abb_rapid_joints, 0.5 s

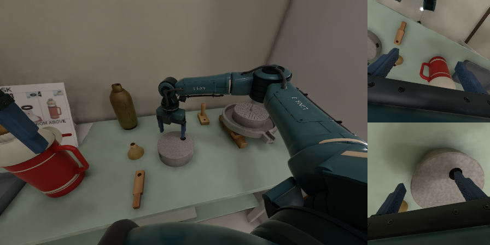R joints 99 34 -104 89 -81 82 98, 505 -157 883, -2 1 -100, -71 -71 0, 95. L joints 114 45 -67 116 -54 115 -97, 309 170 1125, 0 0 -100, 0 100 0, 110. Torso joints 320. Base. Head -24 38. Camera 108 -36 1260, 72 -32 -62, -41 -91 0
T_ROB_R: MoveAbsJ [99.2,34.0,-103.9,88.9,-80.9,81.5,98.2], vmax, fine, tool0;
T_ROB_R: g_MoveTo 94.8;
T_ROB_L: MoveAbsJ [113.6,44.6,-67.3,116.1,-54.5,115.1,-96.7], vmax, fine, tool0;
T_ROB_L: g_MoveTo 110.0;
Set_torso [319.6];
Set_base [0.0,0.0,0.0];
Set_head [-24.3,38.0];

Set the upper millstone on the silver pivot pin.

T_ROB_R: MoveAbsJ [96.1,34.1,-104.9,88.6,-83.2,78.2,98.6], vmax, fine, tool0;
